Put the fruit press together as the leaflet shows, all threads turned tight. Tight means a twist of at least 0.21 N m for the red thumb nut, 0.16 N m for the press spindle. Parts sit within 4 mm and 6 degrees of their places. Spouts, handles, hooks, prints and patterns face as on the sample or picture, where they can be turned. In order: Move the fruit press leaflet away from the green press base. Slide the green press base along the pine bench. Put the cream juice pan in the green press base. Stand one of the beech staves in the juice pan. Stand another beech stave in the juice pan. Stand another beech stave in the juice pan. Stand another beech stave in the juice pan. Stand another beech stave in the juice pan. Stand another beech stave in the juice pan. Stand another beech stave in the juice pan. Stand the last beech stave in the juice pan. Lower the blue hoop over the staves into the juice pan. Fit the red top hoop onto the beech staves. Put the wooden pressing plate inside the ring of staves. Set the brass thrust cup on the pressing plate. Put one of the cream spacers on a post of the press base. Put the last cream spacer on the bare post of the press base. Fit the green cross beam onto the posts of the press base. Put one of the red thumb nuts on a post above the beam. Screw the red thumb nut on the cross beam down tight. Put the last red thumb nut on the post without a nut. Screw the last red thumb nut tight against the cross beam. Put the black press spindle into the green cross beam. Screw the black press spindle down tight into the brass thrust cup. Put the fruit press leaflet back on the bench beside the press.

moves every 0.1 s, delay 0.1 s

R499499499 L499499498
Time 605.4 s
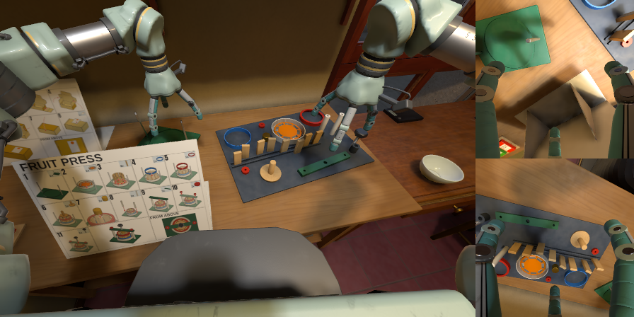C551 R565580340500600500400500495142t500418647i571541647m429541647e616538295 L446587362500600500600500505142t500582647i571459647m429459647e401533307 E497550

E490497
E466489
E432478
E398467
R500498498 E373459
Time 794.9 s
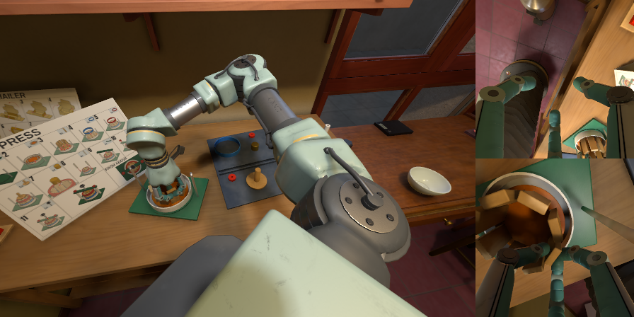C547 R443625327499600499560500420011t500483646i507509643m492509643e505546358 L364593244500600500414500551060t500538647i533481647m467481646e368547175 E451546

R501496500t500481500i518508503m482508503
R501493500t500476501i526511504m475512504
R501487500t500473501i529514503m472514503
R501482500t500474500i529514501m472514501
R502476501t500473500i528515500m473514500
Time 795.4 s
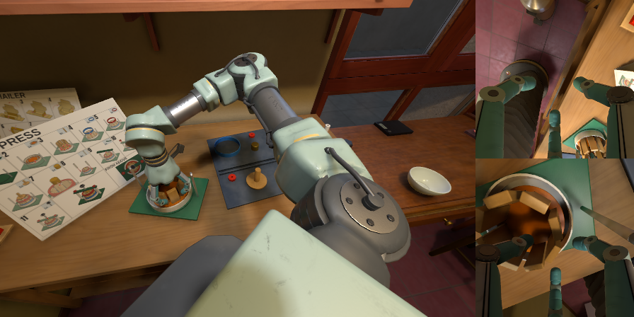C547 R443623327499600499560500420069t500454647i535522647m465522647e505545358 L364593244500600500414500551060t500538647i533481647m467481646e368547175 E451546

R503472502t500474499i527514499m474514499
R504468504t500477500i523513499m477513499
R504467506t500484499
R506469512t500493500
R507474517i502501500m498501500
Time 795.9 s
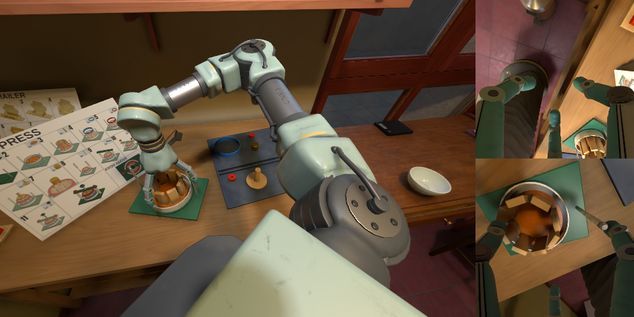C547 R444611329499600499560500420142t500418646i570540646m430541647e508538357 L364593244500600500414500551060t500538647i533481647m467481646e368547175 E451546

R507480521m499500500
R507486523500501500500
R509491525
R511494528
R514498531
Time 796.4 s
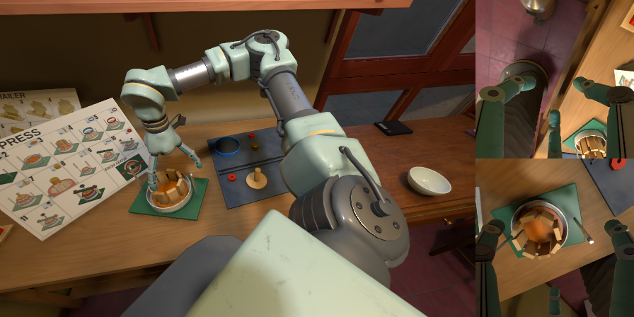C547 R447604338499600499560500420142t500418647i571541646m429541646e514534358 L364593244500600500414500551060t500538647i533481647m467481646e368547175 E451546

R518502534500501500500
R521505536
R523507538
R524508539501501500500
R525509539
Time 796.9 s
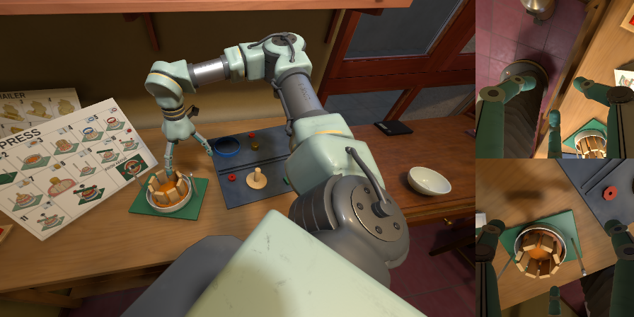C547 R454606353499600499559500419142t500418647i571541646m429541646e524536359 L364593244500600500414500551060t500538647i533481647m467481646e368547175 E451546

R526510539
R526511538500501499500e518505501
R526512538
R525512537501501500500
R526512537501501500500
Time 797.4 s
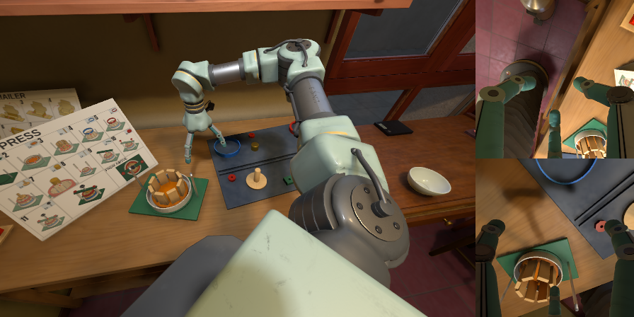C547 R465611370499600499558500418142t500418647i571541646m429541646e533539360 L364593244500600500414500551060t500538647i533481647m467481646e368547175 E451546

R526512537501501500500
R526512537
R525513537501501500500
R525514536
R524514534
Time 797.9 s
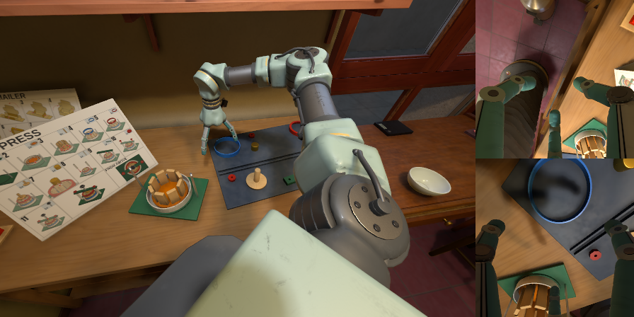C547 R475617386499600500557500418142t500418647i571541646m429541646e540543360 L364593244500600500414500551060t500538647i533481647m467481646e368547174 E451546

R522514531500501500500
R519514528
R515516523
R511519517501501500500
R507520511
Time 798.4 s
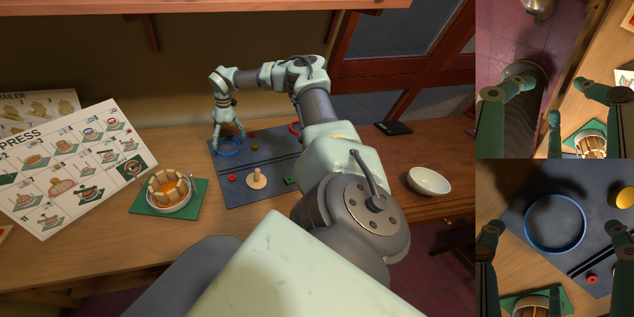C547 R483624398499600499556500417142t500418647i571541646m429541646e541547360 L364593244500600500414500551060t500538647i533481647m467481646e368547174 E451546

R505519506
R503514502
R501510500
hold
R500501499
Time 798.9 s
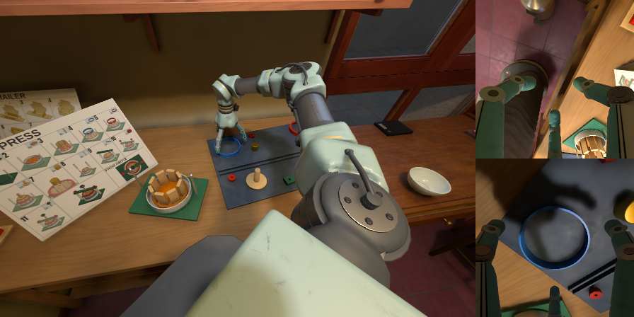C547 R485632401499600500555500417142t500418647i571541646m429541646e540551360 L364593244500600500414500551060t500538647i533481647m467481646e368547174 E451546

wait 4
R500498497
hold
hold
hold
Rt500504500i496498500m504498500
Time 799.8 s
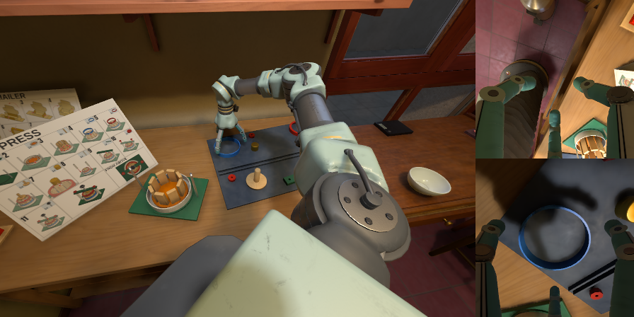C547 R485632401499600500555500417142t500418647i571541646m429541646e540551360 L364593244500600500414500551060t500538647i533481647m467481646e368547174 E451546

R501500499t500505500i495497500m505497500
R501506499500500499500t500505500
R501513500t500504500i497498500m503498500
R500518500t500508502i488493503m512493503
R500519499t500501500i499499500m501500500
R500513499t500507501i489493502m511494502
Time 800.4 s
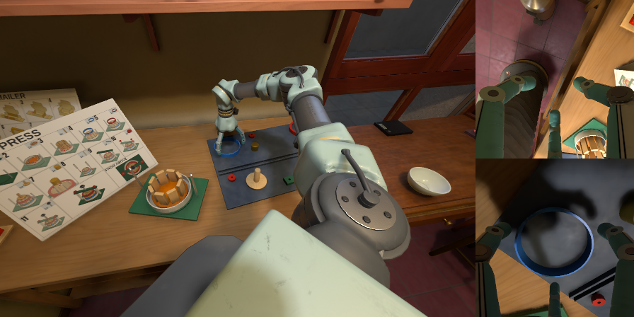C547 R485637401500600500555500417126t500428648i561535648m439535648e539553361 L364593244500600500414500551060t500538647i533481647m467481646e368547174 E451546

Rt500497498i505503498m495503498
R501500499t500497499
R501499498i507505498m493504498
Ri503502499m497502499
Rt500507500i496498500m503498500
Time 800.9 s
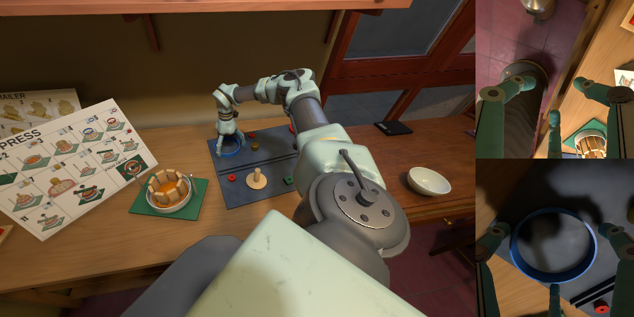C547 R485639401500600500555500417133t500425647i564537647m436537647e538555361 L364593244500600500414500551060t500538647i533481647m467481646e368547174 E451546

Rt500509500m505497500
Rt500506500i495497500
Ri496497500m504497500
Ri496497500m504497500
Rt500501500i500500501m501500500
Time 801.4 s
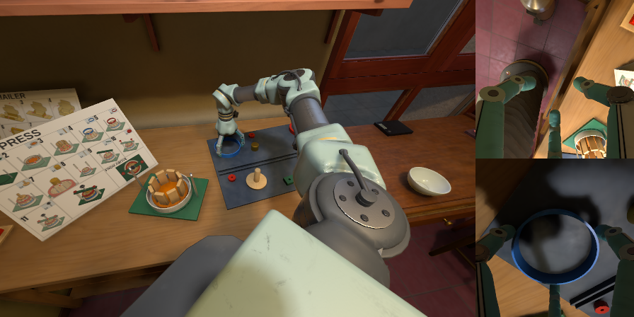C547 R485640401500600500555500417120t500432647i559534646m440534646e538555361 L364593244500600500414500551060t500538647i533481647m467481646e368547174 E451546

Rt500501501i495498501m505498501
Rt500508502i485492502m514493502
Rt500515501i476487500m523487501
Rt500517501i475486500m525486501
Rt500517501
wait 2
R501491499
R500482498
R496468493
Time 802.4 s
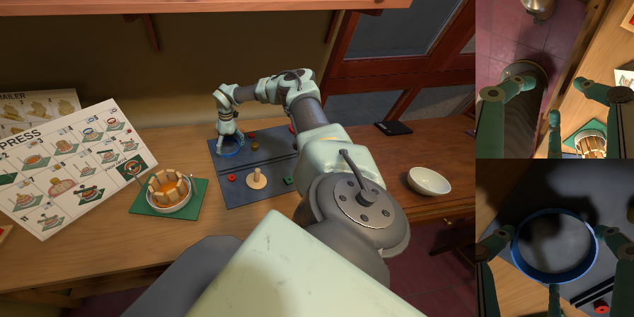C547 R485639401500600500555500417116t500433647i557532647m443532647e538555361 L364593244500600500414500551060t500538647i533481647m467481646e368547174 E451546

R490458485
R478451474e493473500
R467450466
R459457462
R458465461
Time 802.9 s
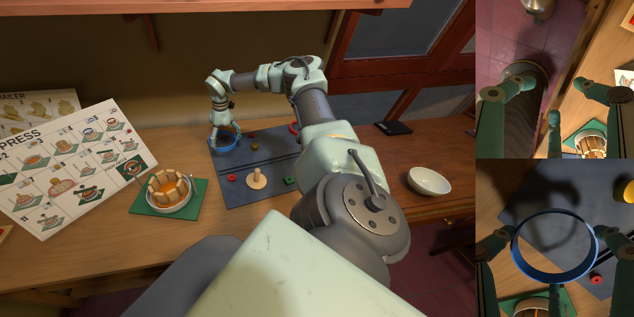C547 R479623394500600500555500417116t500433647i557532647m443532647e539546360 L364593244500600500414500551060t500538647i533481647m467481646e368547174 E451546

R458472461
R458476460
R456478453m523486500
R456480446
R460483444500501500500
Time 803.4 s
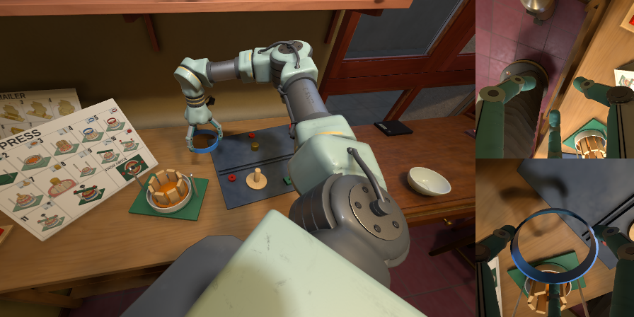C547 R461611378500600500555500417116t500433647i557532647m442532647e528539360 L364593244500600500414500551060t500538647i533481647m467481646e368547174 E451546

R465487446
R470490448
R473493448499500500500
R473496446
R473501446e464499492
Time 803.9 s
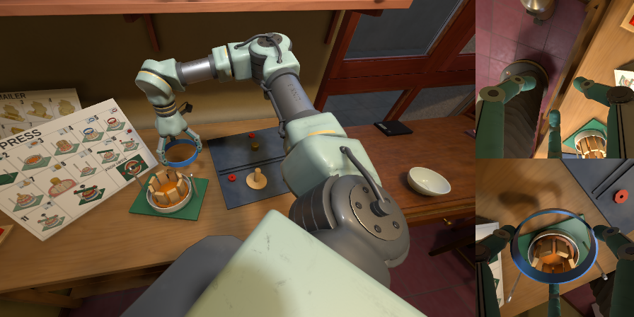C547 R446606355501600501555500416116t500433647i557532647m442532647e515536358 L364593244500600500414500551060t500538647i533481647m467481646e368547175 E451546

R476512454e464505492
R481523466
R488528481
R495525491
R499515497
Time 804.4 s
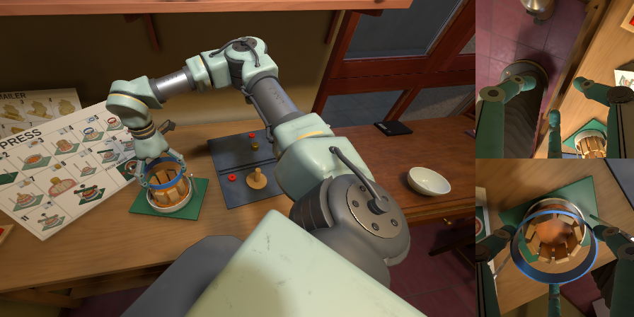C547 R436612338501600500555500416116t500433647i557532647m442532647e503538356 L364593244500600500414500551060t500538647i533481647m467481646e369547175 E451546

hold
hold
hold
hold
hold
hold
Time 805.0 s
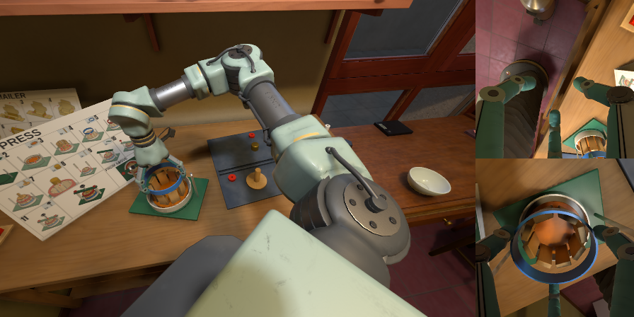C547 R435616337501600500555500416116t500433647i557532647m442532647e501541356 L364593244500600500414500551060t500538647i533481647m467481646e368547175 E451546

R502499501
hold
R502499501i477486500
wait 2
R501500500
R502502499500501501500
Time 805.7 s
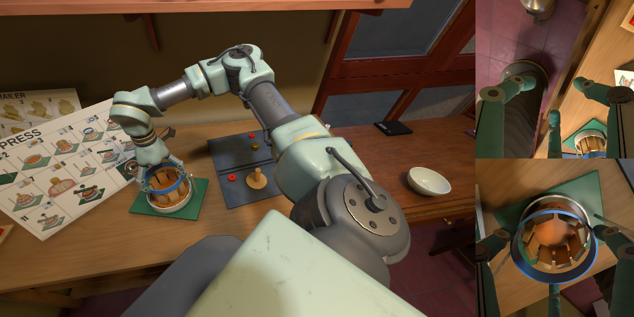C547 R435616338501600500555500416116t500433647i557532647m442532647e502541356 L364593244500600500414500551060t500538647i533481647m467481646e368547175 E451546

R502504498
R503505498
R502505499
R502506500
R501506500
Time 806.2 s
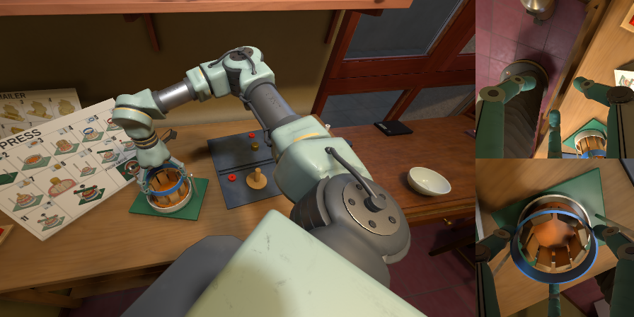C547 R436618337500600500554500416116t500433647i557532647m442532647e502542356 L364593244500600500414500551060t500538647i533481647m467481646e368547175 E451546

R501505499
R501503499
hold
R501500500
hold
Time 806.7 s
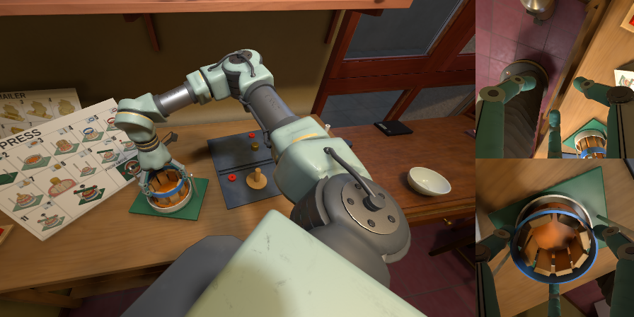C547 R436620337500600500554500416116t500433647i557532647m442532647e502543356 L364593244500600500414500551060t500538647i533481647m467481646e368547175 E451546

hold
hold
R501504499
R501510499
R501516499
R502519500
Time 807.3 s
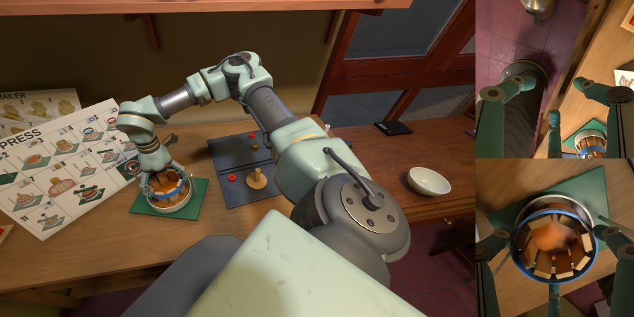C547 R436623337500600500554500416116t500433647i557532647m442532647e502544356 L364593244500600500414500551060t500538647i533481647m467481646e368547175 E451546

R502520500
R501520500m522485500
R501517499
R501513499
hold
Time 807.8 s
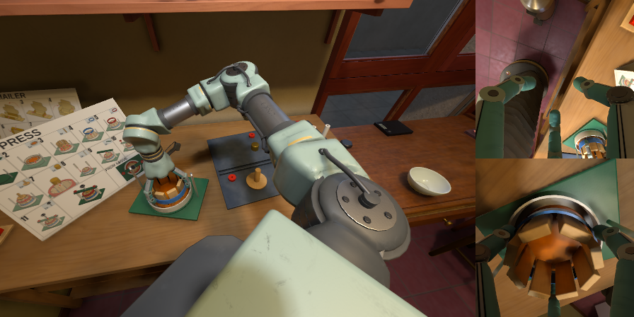C547 R436631337500600500554500416116t500433647i557532647m442531647e500550356 L364593244500600500414500551060t500538647i533481647m467481646e368547175 E451546

R501502500
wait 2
Rt500509501i488493501m511493501
Rt500501500i500500501m500500501
Rt500498500i501501500m499501500
Rt500497500i502501500m498501500
R501495500t500496500i503501500m497501500
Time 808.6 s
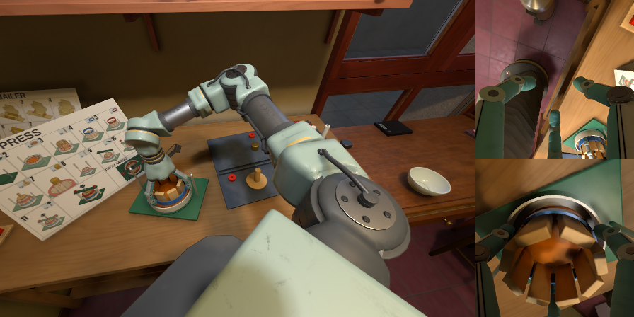C547 R436633337500600500554500416120t500431647i559533647m440533647e500551356 L364593244500600500414500551060t500538647i533481647m467481646e368547175 E451546

R501492500
R501489500t500498500i503501500
R501489499i501502500m500501500
Rm500502500
Rt500501500
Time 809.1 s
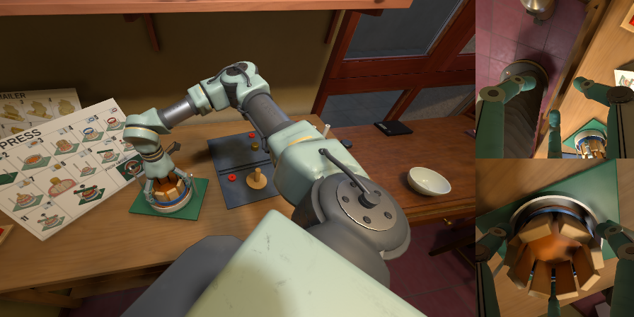C547 R436630337500600500554500416127t500427647i562534647m438534647e501550356 L364593244500600500414500551060t500538647i533481647m467481646e368547175 E451546

R502498500
hold
hold
R502492499t500491500i508505500m492505500
R503483500t500490500i509506500m491505500
R506468501
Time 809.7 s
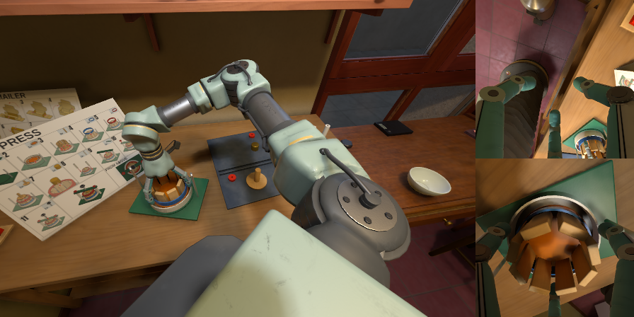C547 R436628337500600500554500416138t500423647i566538647m433538647e501549356 L364593244500600500414500551060t500538647i533481647m467481646e368547175 E451546

R512458504
R525457516
R539464529
R553475542500500500500
R560483549
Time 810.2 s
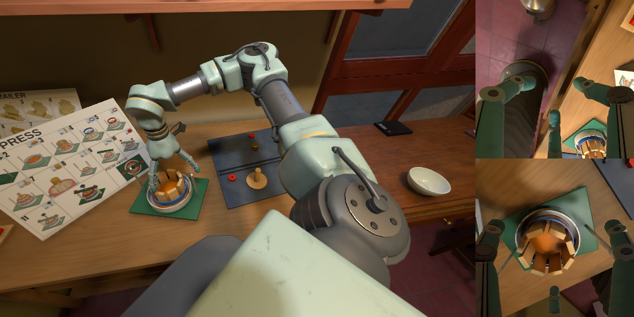C547 R445613344500600500554500416142t500418647i571541647m429541647e510540358 L364593244500600500414500551060t500538647i533481647m467481646e369547175 E451546

R564487552e565493503
R566489552
R569490547
R572491541
R576493533
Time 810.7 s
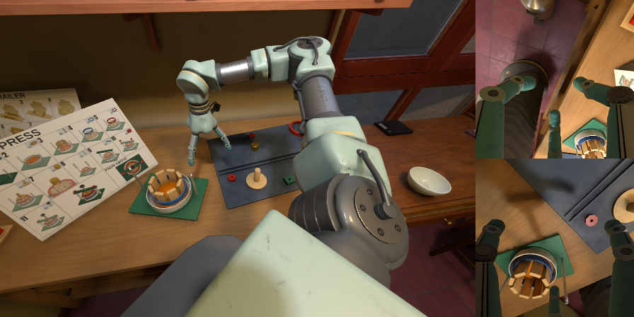C547 R472608365499600500554500416142t500418647i571541647m429541647e539537359 L364593244500600500414500551060t500538647i533481647m467481646e368547174 E451546

R579495526
R582497517
R583499509
R583501501
R582502496501499499500
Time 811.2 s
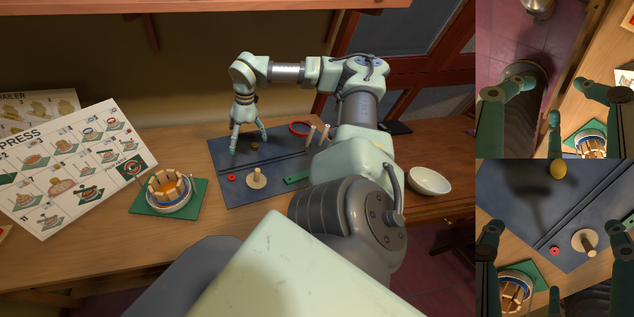C547 R505607374499600500554500416142t500418647i571541647m429541647e569545351 L364593244500600500414500551060t500538647i533481647m467481646e368547175 E451546

R579502494
R574502495
R561510497500500499500
R546519500e521524476
R526524501
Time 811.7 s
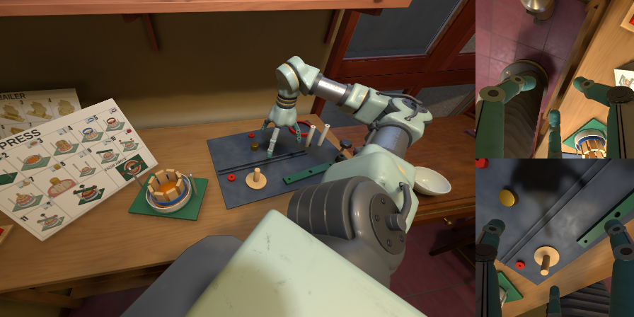C547 R535610373499600500555501416142t500418647i571541647m429541647e593562335 L364593244500600500414500551060t500538647i533481647m467481646e367547175 E451546

R512523502
R503515500
hold
hold
hold
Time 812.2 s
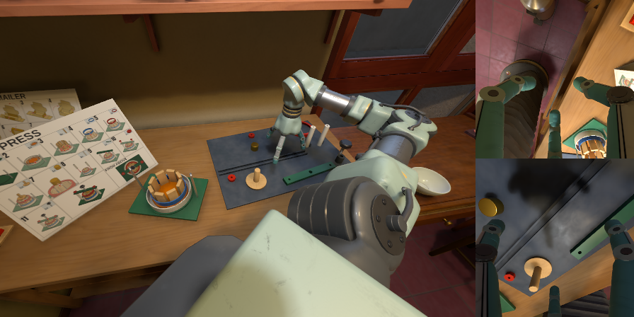C547 R540618374500600500555500416142t500418647i571541647m429541647e596567331 L364593244500600500414500551060t500538647i533481647m467481646e368547175 E451546

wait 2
R500499499
B498498504
B492490516
B483479534
B475468551
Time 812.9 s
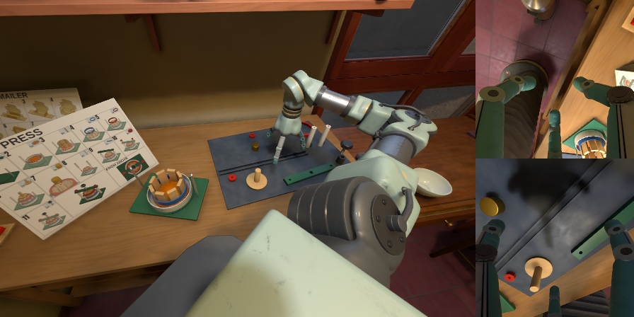C547 R541618374500600500555500416142t500418647i571541647m429541647e598567331 L364594244500600500414500551060t500538647i533481647m467481646e369547175 E451546

B470461563
B467456569
B467455571
B469458566
B474465557
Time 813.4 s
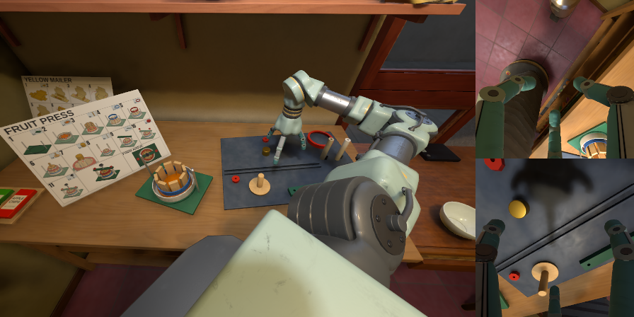C547 R540618374499600500555501416142t500418647i571541647m429541647e595567331 L364593244499600500414499551060t500538647i533481647m467481646e367547175 E451546

B480475542
B489486524
hold
hold
hold
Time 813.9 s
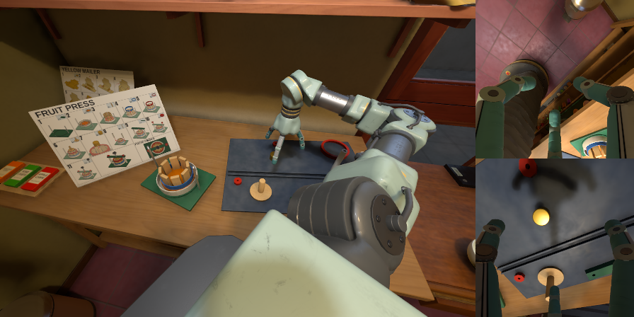C547 R539618374499600500555500416142t500418647i571541647m429541647e594567331 L362593244499600500414499551060t500538647i533481647m467481646e366548174 E451546

hold
hold
hold
hold
hold
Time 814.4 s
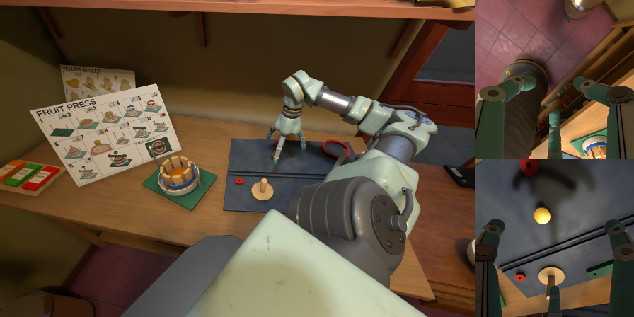C547 R540618374499600500555501416142t500418647i571541647m429541647e596567331 L364593244499600500414500551060t500538647i533481647m467481646e367547175 E451546

hold
hold
hold
hold
R504492499
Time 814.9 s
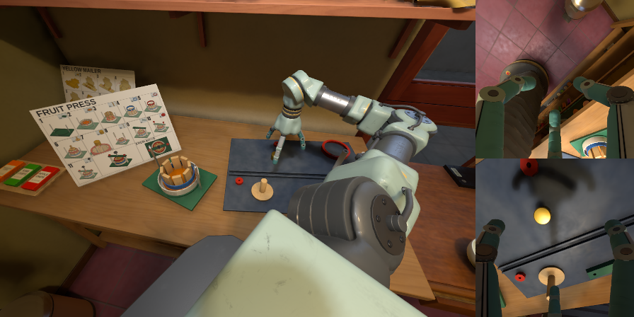C547 R540618374500600500555500416142t500418647i571541647m429541647e596567331 L364593244500600500414500551060t500538647i533481647m467481646e368547175 E451546

R507485501
R517476505
R528473509
R543478515
R553487519
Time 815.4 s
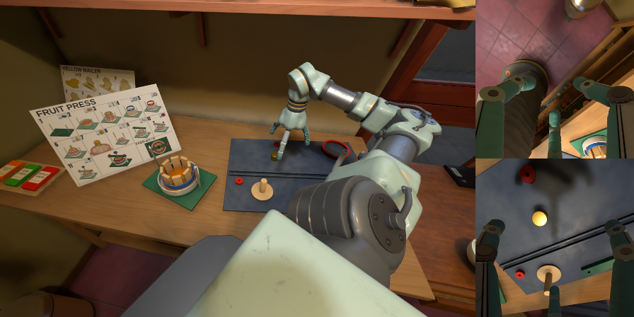C547 R545612376499600500555501416142t500418647i571541647m429541647e597566329 L364593244500600500414500551060t500538647i533481647m467481646e368547175 E451546

R555496520
R552500520
R553504521
R557506522
R565510523e502499498
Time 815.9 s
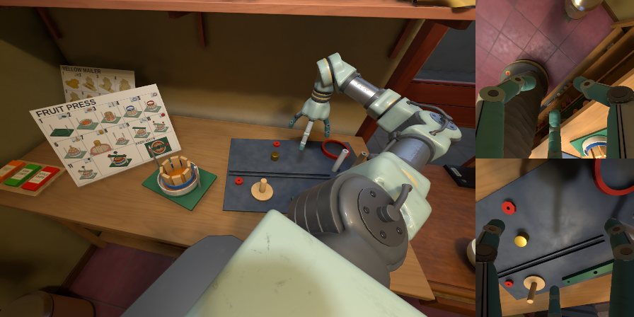C547 R566610384499600500555500416142t500418647i571541647m429541647e602564324 L364593244500600500414500551060t500538647i533481647m467481646e367547175 E451546

R569514522
R567518519
R560521514
R552522510
R547523508
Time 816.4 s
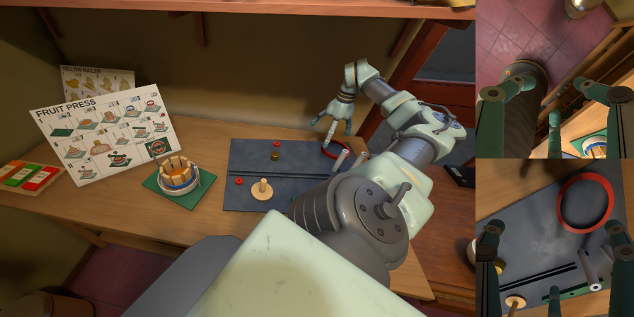C547 R593617394499600500555500416142t500418647i571541647m429541647e602564324 L364593244500600500414500551060t500538647i533481647m467481646e367547175 E451546

R541525507e491506510
R535528506
R522528504
R511524501
R502514500
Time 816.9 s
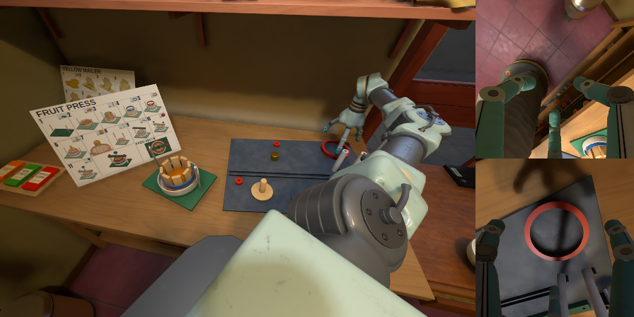C547 R610629397499600500555500416142t500418647i571541647m429541647e599566328 L363593244500600500414500551060t500538647i533481647m467481646e367548175 E451546

R500506499
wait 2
R500498498
Rt500505500i496497500m504498500
Rm505498500
hold
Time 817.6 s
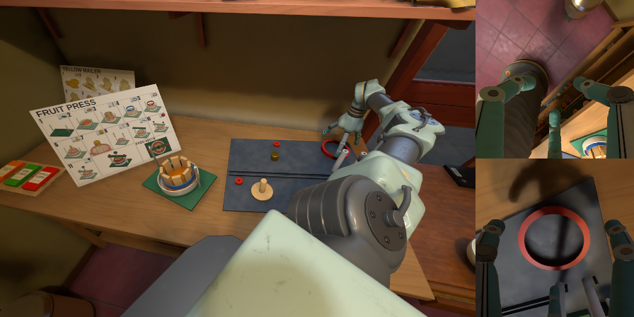C547 R611633397499600500555500416142t500419647i570541647m430540647e598567328 L363593244500600500414500551060t500538647i533481647m467481646e367548175 E451546

Rt500503499i498499499m503499499
R500499499500500499500t500501500i500500499m500500499
R500506500t500504501i493496502m506496502
R500513501t500501500i499499500m501499500
R500519500t500505501i492496502m508495502
R500520499t500499499i502501499m498501499
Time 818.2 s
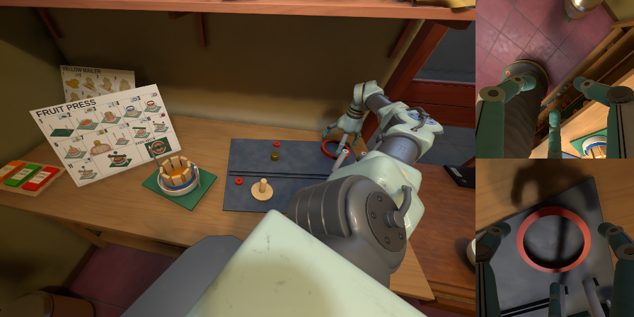C547 R611635398500600500555500416130t500426647i563536648m437536648e597567329 L363593244500600500414500551060t500538647i533481647m467481646e367548175 E451546

R500514498t500499499
hold
hold
hold
hold
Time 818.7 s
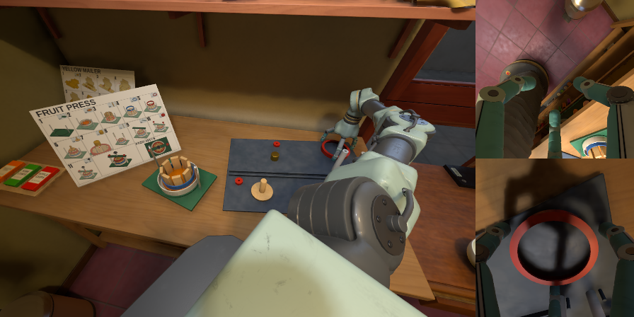C547 R611641398500600500555500416133t500426646i565537647m436537647e596569330 L364593244500600500414500551060t500538647i533481647m467481646e367548175 E451546

hold
R499498498
hold
R499498497
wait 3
Rt500506500i497498500m503498500
Ri496498500m504498500
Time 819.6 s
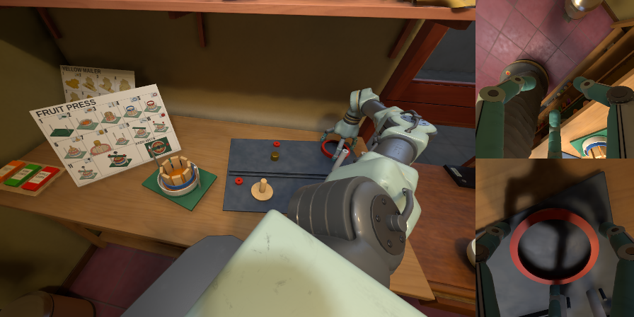C547 R611641398500600500555500416133t500426646i565537647m436537647e597569329 L363593244500600500414500551060t500538647i533481647m467481646e367548175 E451546

Rt500505500
Rt500502500i497498499m504498499
Ri497498499
Rt500502500i496498500m504498500
Rt500499501i498499501m502499501
Rt500506502i490494502m511494502
Rt500513502i481489502m520489502
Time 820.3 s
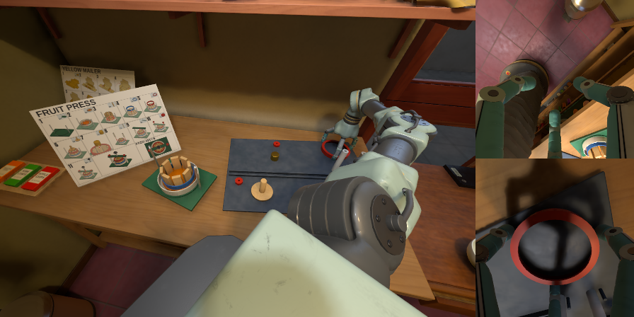C547 R611641398500600500555500416121t500431647i559534646m441534647e597569329 L364593244500600500414500551060t500538647i533481647m467481646e367548175 E451546

Rt500519501i475486500m525486500
Ri475487500
hold
Rt500517501
Ri476486500
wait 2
R501491499
R500482498e502498500
R493470497
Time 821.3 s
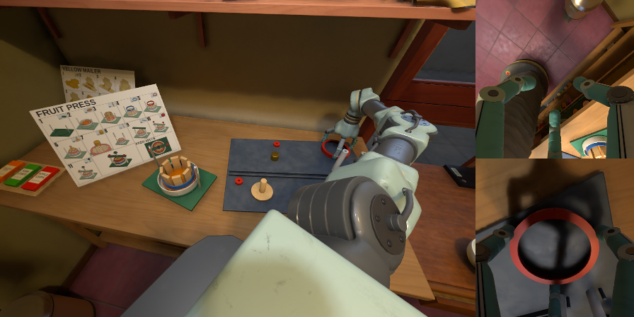C547 R611640398500600500555500416117t500433647i558533647m443532647e597569329 L363593244500600500414500551060t500538647i533481647m467481646e367548175 E451546

R483462494
R466463490500501500500
R449468486
R435474483500502500500e508500490
R427476482e503501496
